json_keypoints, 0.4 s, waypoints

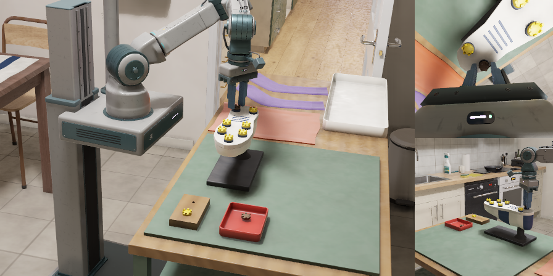R 457 -92 1067, 0 -1 -100, -49 -87 0, 30. Base. Camera 940 -1707 1712, -30 86 -41, 94 35 4
{"arm": {"points": [457.3, -91.2, 1186.8, 469.5, -70.0, 1066.7, 445.2, -113.7, 1066.9]}, "base": [0.0, 0.0, 0.000]}

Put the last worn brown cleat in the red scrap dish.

{"arm": {"points": [457.3, -91.7, 1186.3, 475.8, -75.5, 1066.2, 438.7, -109.1, 1066.4]}}
